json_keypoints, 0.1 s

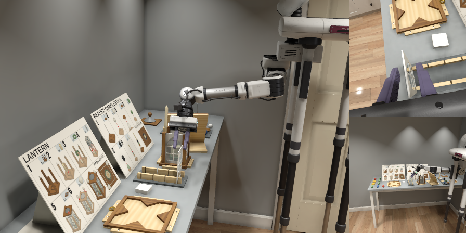R 603 596 154, -2 65 -76, 100 2 -1, 30. Base. Camera 332 1921 672, 21 -94 -28, -97 -23 3
{"arm": {"points": [604.6, 517.5, 244.5, 577.8, 595.5, 153.8, 627.7, 596.2, 153.5]}, "base": [0.0, 0.0, 0.000]}

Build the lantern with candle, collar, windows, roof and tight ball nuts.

{"arm": {"points": [604.2, 527.1, 227.3, 577.9, 605.5, 136.8, 627.8, 606.1, 136.6]}, "base": [0.0, 0.2, 0.000]}
